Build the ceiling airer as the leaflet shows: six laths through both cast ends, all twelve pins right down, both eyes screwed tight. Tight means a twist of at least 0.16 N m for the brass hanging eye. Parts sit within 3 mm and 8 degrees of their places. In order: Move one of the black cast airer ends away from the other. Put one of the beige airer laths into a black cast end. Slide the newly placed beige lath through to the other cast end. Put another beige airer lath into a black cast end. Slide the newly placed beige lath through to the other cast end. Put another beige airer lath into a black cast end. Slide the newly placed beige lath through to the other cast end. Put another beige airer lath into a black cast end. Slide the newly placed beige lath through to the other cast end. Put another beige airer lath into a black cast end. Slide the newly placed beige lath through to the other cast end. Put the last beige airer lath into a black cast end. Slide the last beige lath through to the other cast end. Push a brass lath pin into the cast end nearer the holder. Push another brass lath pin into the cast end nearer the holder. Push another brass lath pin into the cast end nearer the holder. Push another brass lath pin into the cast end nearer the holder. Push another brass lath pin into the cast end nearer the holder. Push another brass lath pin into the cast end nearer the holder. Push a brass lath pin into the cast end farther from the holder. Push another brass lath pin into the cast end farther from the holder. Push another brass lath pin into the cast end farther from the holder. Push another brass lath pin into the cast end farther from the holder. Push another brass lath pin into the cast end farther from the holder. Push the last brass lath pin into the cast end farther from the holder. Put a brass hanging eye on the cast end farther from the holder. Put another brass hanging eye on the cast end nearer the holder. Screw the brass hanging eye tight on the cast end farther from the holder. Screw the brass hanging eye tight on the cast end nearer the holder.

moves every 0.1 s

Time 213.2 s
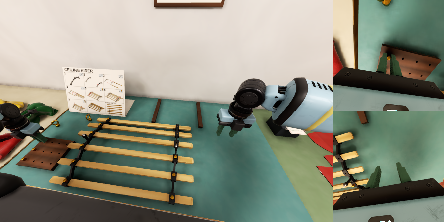C544 R564606318500600500599500487045e620544267 L333636331500600500599500486011e359555263 E508544

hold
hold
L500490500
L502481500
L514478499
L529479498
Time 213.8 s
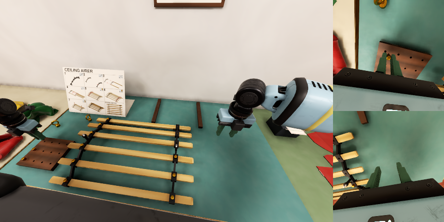C544 R564606318500600500599500487045e620544267 L337629331500600500599500487012e358553260 E508544

L541480498
L547480497
L549480497499500499500
L549481497
L550481497
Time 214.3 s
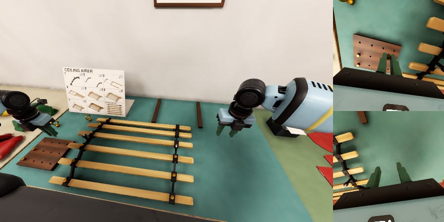C544 R564606318500600500599500487045e620544267 L362618329499600500599501487011e355549253 E508544

L550481497
L550481497
L550481497499501499500
L550481497e504496513
L551482498e506494517
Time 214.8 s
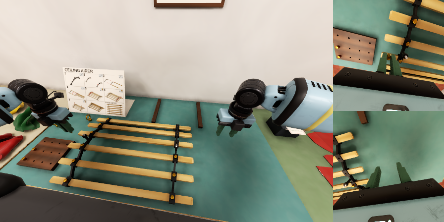C544 R564606319500600500599500487045e620544267 L389608328500600500599500486011e356549256 E508544

L551487498e507498518
L552494497e509501522
L553499496
L553502497
L553504497
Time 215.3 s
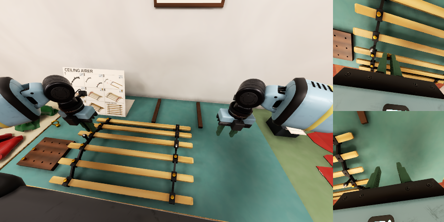C544 R564606318500600500599500487045e620544267 L417605326500600501599500486011e362548269 E508544

L553505497499500500500
L553505497
L554505497e527503534
L553505497e530502533
L553505498e532503532
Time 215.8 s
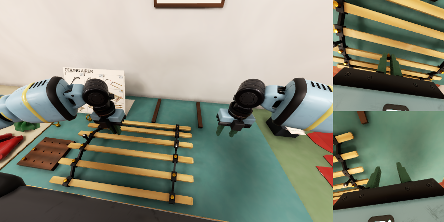C544 R564606319500600500599500487045e620544267 L446608324500600500599500486011e375551287 E508544

L553506498e536505531
L553505497e537505529
L553504497e541505527
L552505497e543505525
L553505497e546505522
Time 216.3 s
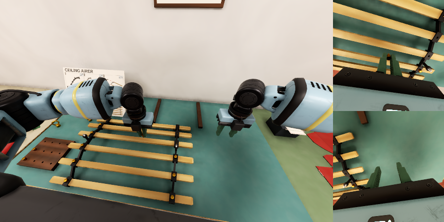C544 R564606319500600500599500487045e620544267 L475611322500600500599500486011e397553302 E508544

L553506497e547505519
L553505497e549504516
L553505497
L550505497500500500500
L546505498
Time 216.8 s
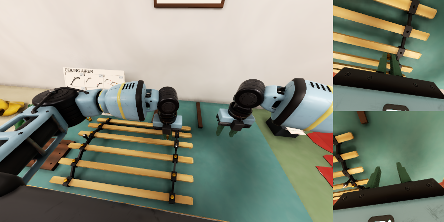C544 R564606319500600500599500487045e619544267 L503614320500600500599500486011e424556310 E508544

L535507498
L522508499
L510506499
L503502500
hold
hold
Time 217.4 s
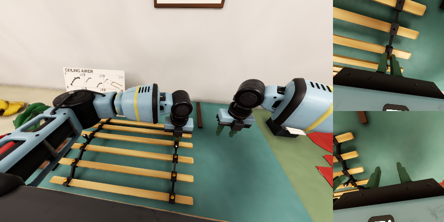C544 R564606319500600500599500487045e620544267 L512617320500600500599500486011e435558311 E508544

L500504500
L500509500
L499511500
L499511500e500502500
L500511500
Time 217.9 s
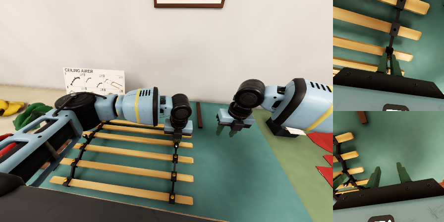C544 R564606319500600500599500487045e620544267 L512621320500600500599500486011e435560310 E508544

L500510501
L500506501
hold
hold
L500502501500500500513
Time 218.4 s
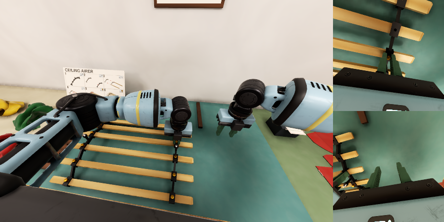C544 R564606319500600500599500487045e620544267 L512623320500600500599500486011e435561311 E508544

hold
hold
L500499500
hold
hold
hold
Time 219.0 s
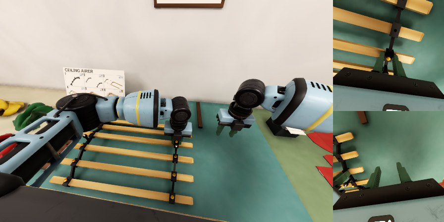C544 R564606319500600500599500487045e620544267 L512623320500600500599500486024e435561310 E508544

hold
L496490500
L489482499
L473483499
L457491499
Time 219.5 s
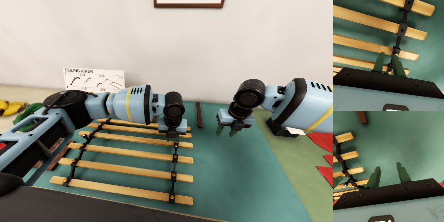C544 R564606319500600500599500487045e619544267 L503618320500600500599500486024e428558311 E508544

L447494500e449494493
L445495499e448493489
L446496499e449494485
L446496499e449494481
L445496499
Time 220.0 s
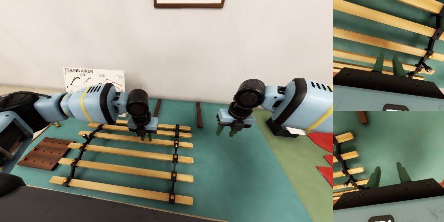C544 R564606319500600500599500487045e619544267 L474615320500600500599500486024e400555304 E508544

L445495499
L445495499500500500500
L446496499
L445496499e460492465
L445495499e464491464
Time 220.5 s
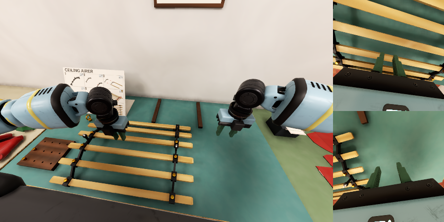C544 R564606319500600500599500487045e620544267 L444613320501600500599500486024e376553287 E508544

L445495499e467493462
L445496499e470494461
L446495500
L446496500
L445496500
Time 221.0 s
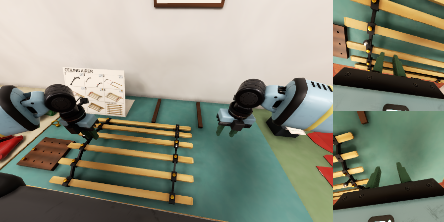C544 R564606318500600500599500487045e620544267 L414610320500600500599500486024e360549266 E508544

L445498499501500500500
L445503499
L447508499
L446512500
L447514500
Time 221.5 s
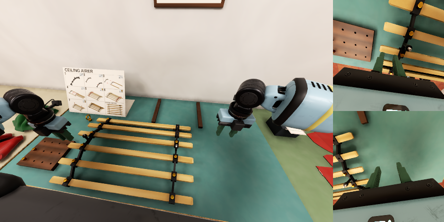C544 R564606318500600500599500487045e620544267 L384613319501600500599499486024e354548250 E508544

L447515500
L447515499
L447515499
L447515500501499501500
L448515500
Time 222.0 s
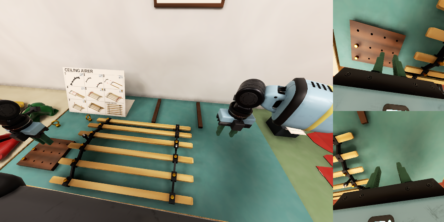C544 R564606318500600500599500487045e620544267 L356622319501600500599499487024e353548244 E508544

L448515499
L450515500
L454514500
L465514500
L477513500
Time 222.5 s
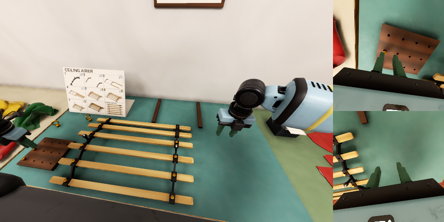C544 R564606318500600500599500487045e620544267 L333630319501600499599499486024e354550248 E508544

L489508500
hold
hold
hold
L500506501
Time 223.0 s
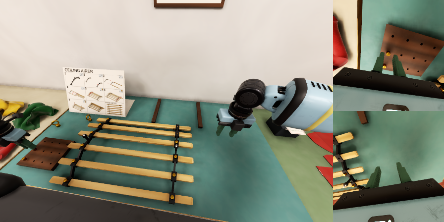C544 R564606318500600500599500487045e620544267 L331631319500600500599500487024e354550250 E508544

L500511501
L501513500
L500511500
L500507500
hold
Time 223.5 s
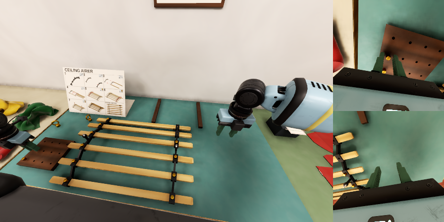C544 R564606318500600500599500487045e620544267 L331637319500600500599500487024e355552252 E508544

hold
hold
L500500500501500500476
hold
L500500499500500500500
hold
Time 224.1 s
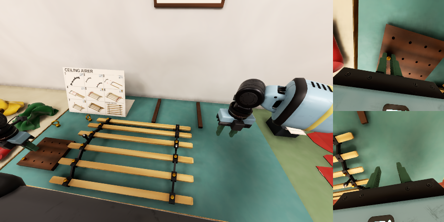C544 R564606318500600500599500487045e620544267 L331637319500600500599500486011e354552251 E508544

L500500500
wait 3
L500490500
L503480500
L515477501
L530478503
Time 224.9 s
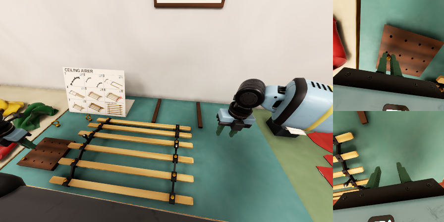C544 R564606318500600500599500487045e620544267 L334630319500600500599500487011e354550248 E508544

L542480505
L548480505
L550480505
L551480505499500499500
L552480505
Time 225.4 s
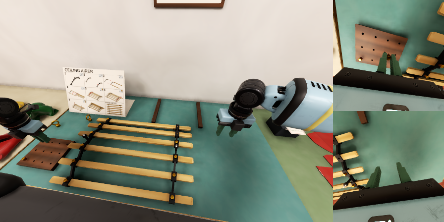C544 R564606318500600500599500487045e620544267 L359619322500600500599500487011e353548246 E508544

L551480505
L550480505
L550481505
L552482506499501500500
L552484506
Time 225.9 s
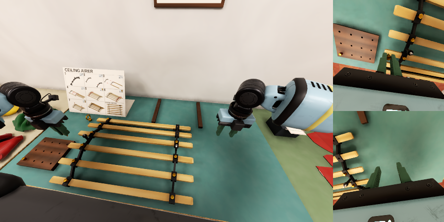C544 R564606318500600500599500487045e620544267 L386608324500600500599500486011e355549253 E508544

L552489506e510501528
L553495505
L554499506
L553505505
L554507506
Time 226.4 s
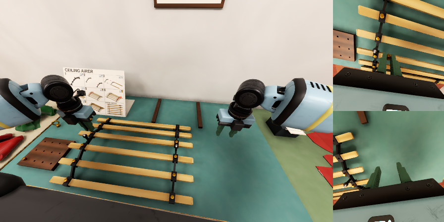C544 R564606319500600500599500487045e619544267 L415606327500600500599500486011e363552270 E508544

L554507506e524505536
L554507506
L553506506
L554507506499500499500
L554507506
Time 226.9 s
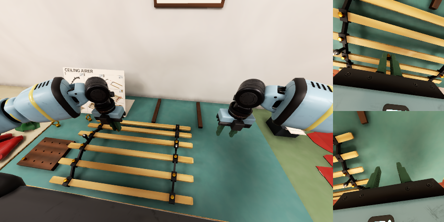C544 R564606319500600500599500487045e620544267 L445609330500600500599500486011e378555289 E508544

L554508506500500500500e539506531
L554507505e541504528
L554507505e543506525
L553506506e545506522
L553508506e547506520
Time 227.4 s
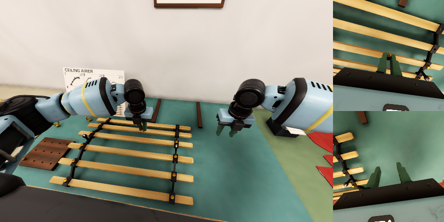C544 R564606318500600500599500487045e620544267 L474613333500600500599500486011e402559304 E508544

L554507506e548504516
L554507506
L553506506
L551508505
L547507505
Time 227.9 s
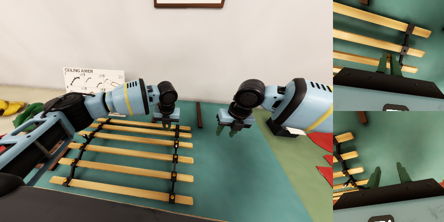C544 R564606319500600500599500487045e619544267 L503617336500600500599500486011e429562310 E508544

L536509504
L523510503
L510506501
L503502500
L500500500
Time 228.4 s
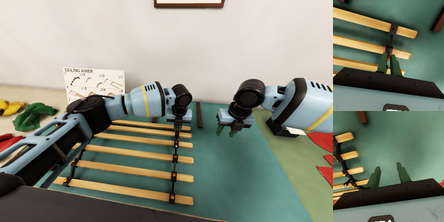C544 R564606319500600500599500487045e620544267 L514621336500600500599500486011e441563310 E508544

hold
L500500500
L500504500
L500508500e501500500
L500510500
L500510501
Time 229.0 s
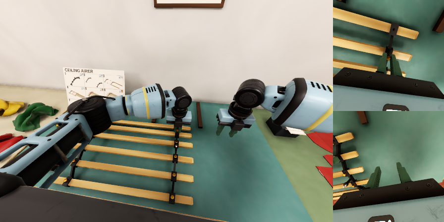C544 R564606319500600500599500487045e620544267 L514624337500600500599500486011e441564309 E508544

L500512500
L500511500
L500507500
hold
hold
L500502500499500500513
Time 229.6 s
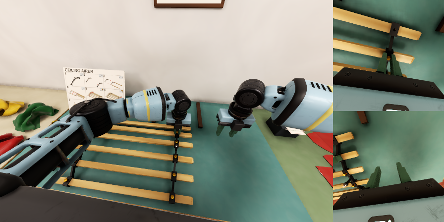C544 R564606319500600500599500487045e620544267 L514627337500600501599500486011e442566309 E508544

L500501500
hold
hold
hold
hold
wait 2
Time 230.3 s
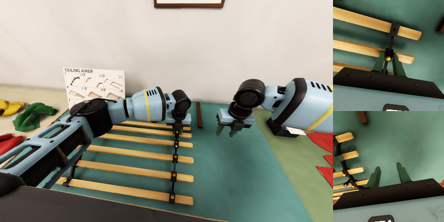C544 R564606319500600500599500487045e620544267 L514627336500600500599500486024e442566309 E508544

L496491500
L489483499
L474484496
L458491492
L449493491e448495497
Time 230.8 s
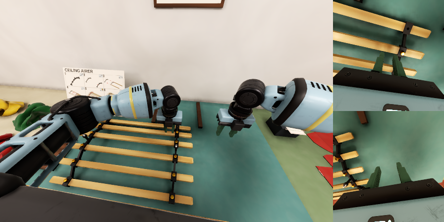C544 R564606319500600500599500487045e620544267 L501621335500600500599500486024e430564310 E508544

L448493491e447494494
L448494490e448495490
L447494490e449495486
L447492491
L448494491
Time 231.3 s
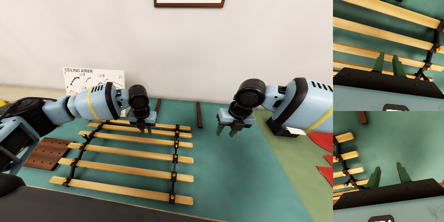C544 R564606318500600500599500487045e620544267 L472617330501600500599499486024e402560303 E508544

L448494491
L448493491500500500500
L447493491e457490470
L447494491e461489468
L448494491e464490466
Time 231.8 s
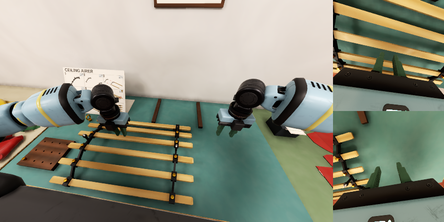C544 R564606319500600500599500487045e620544267 L443614325501600500599499486024e378557288 E508544

L448494491
L448493491
L448493491
L448495490
L448497491
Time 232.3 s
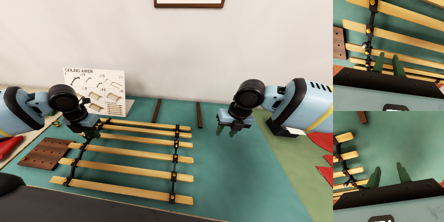C544 R564606319500600500599500487045e620544267 L415611321501600500599499486024e361552268 E508544

L447500491
L448504491501500500500
L448509492
L449512492
L449513491
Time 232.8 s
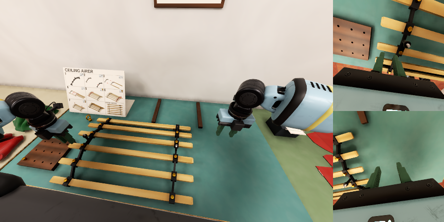C544 R564606319500600500599500487045e620544267 L387615316501600500599499486024e354548248 E508544

L448513491
L449513491
L449513491e496497482
L448512492501499501500e497501485
L448512492e499500489
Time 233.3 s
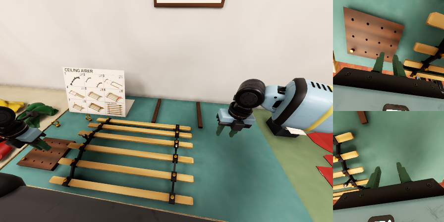C544 R564606318500600500599500487045e620544267 L359621312501600500599499487024e352546237 E508544

L449512492
L449513491
L451513492
L455512492
L466512495
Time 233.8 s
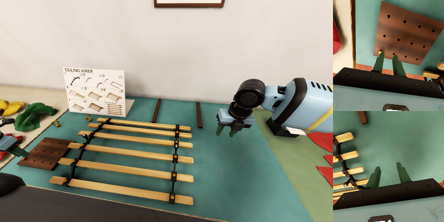C544 R564606319500600500599500487045e620544267 L333628307501600500599499487024e352546237 E508544

L478512497
L490508499
L497502499
hold
hold
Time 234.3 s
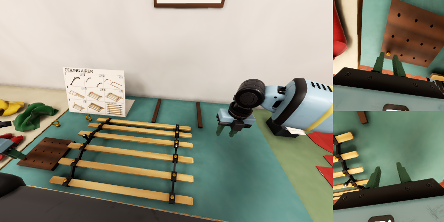C544 R564606319500600500599500487045e620544267 L329631307501600500599499486024e352547239 E508544

L500506500
L500511500
L500513500
L500511500
L500507500
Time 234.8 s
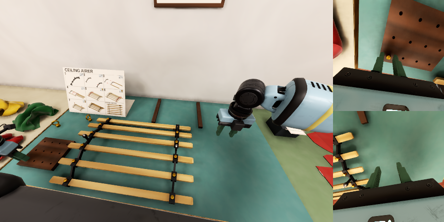C544 R564606318500600500599500487045e620544267 L329636307501600500599499486024e352548241 E508544

hold
hold
hold
L500500500500500500476
hold
hold
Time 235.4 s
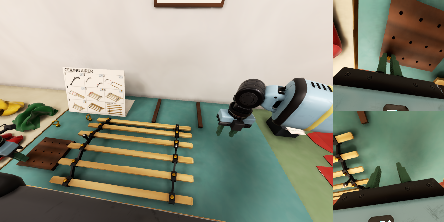C544 R564606319500600500599500487045e620544267 L329637307501600500599499486011e352548241 E508544

hold
hold
hold
L500490500
L503480501
L515477504
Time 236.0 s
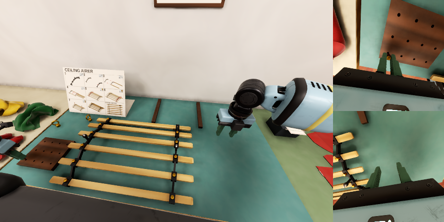C544 R564606319500600500599500487045e620544267 L330631307500600500599500487011e352547239 E508544

L529480507
L540481510
L547481512
L550481513
L549482513
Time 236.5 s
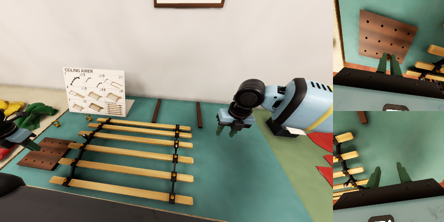C544 R564606319500600500599500487045e619544267 L353621313500600500599500487011e351545237 E508544

L550482513
L550482512
L549481512
L549481513499501499500
L549482513
